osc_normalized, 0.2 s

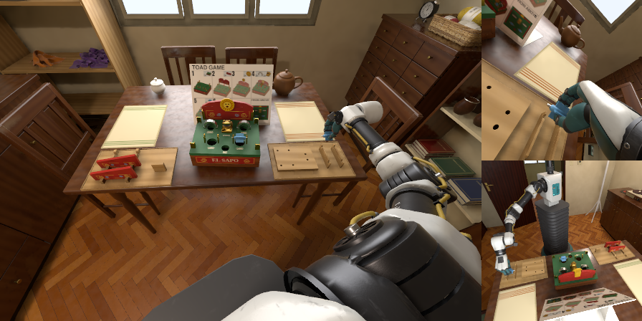R 421 -710 113, 1 -1 -100, 89 -45 1, 11, tips 15 34 124, 23 62 125, 6 58 125, -10 41 57, -22 41 52. Base. Head -30 48. Camera 75 -47 684, 55 -33 -77, -50 -87 1

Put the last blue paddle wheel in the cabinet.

[0.106, 0.220, 0.143, 0.000, 0.000, 0.000, 1.00, 0.000, 0.000, 0.000, 0.000, 0.000, 0.000, 0.000, 0.000, 0.000, 0.000, 0.000, 0.000, 0.000, 0.000, 0.000, 0.000, 0.000, 0.000, 0.000, 0.000]
